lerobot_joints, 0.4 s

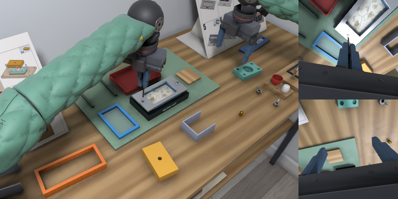R joints 108 70 -95 104 98 -99 -55, 718 -489 138, 0 0 -100, -100 -1 0, 100. L joints 98 14 -85 89 -83 94 -164, 770 -149 131, 1 -4 -100, -86 -50 1, 4. Torso joints 452. Base. Camera 302 246 667, 53 -48 -70, -63 -78 6
{"right_j1.pos": 107.9, "right_j2.pos": 69.7, "right_j3.pos": -95.4, "right_j4.pos": 104.3, "right_j5.pos": 98.3, "right_j6.pos": -99.0, "right_j7.pos": -55.5, "right_grip.pos": 91, "left_j1.pos": 98.3, "left_j2.pos": 13.7, "left_j3.pos": -85.1, "left_j4.pos": 88.6, "left_j5.pos": -82.7, "left_j6.pos": 94.1, "left_j7.pos": -164.1, "left_grip.pos": 3, "t1.pos": 452.2, "forward.pos": 0.0, "left.pos": 0.0, "turn_left.pos": 0.0}

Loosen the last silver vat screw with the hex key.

{"right_j1.pos": 107.9, "right_j2.pos": 69.7, "right_j3.pos": -95.4, "right_j4.pos": 104.3, "right_j5.pos": 98.3, "right_j6.pos": -99.0, "right_j7.pos": -55.5, "right_grip.pos": 91, "left_j1.pos": 97.5, "left_j2.pos": 13.9, "left_j3.pos": -85.6, "left_j4.pos": 88.9, "left_j5.pos": -83.5, "left_j6.pos": 93.4, "left_j7.pos": -164.1, "left_grip.pos": 0, "t1.pos": 452.2, "forward.pos": 0.0, "left.pos": 0.1, "turn_left.pos": 0.0}
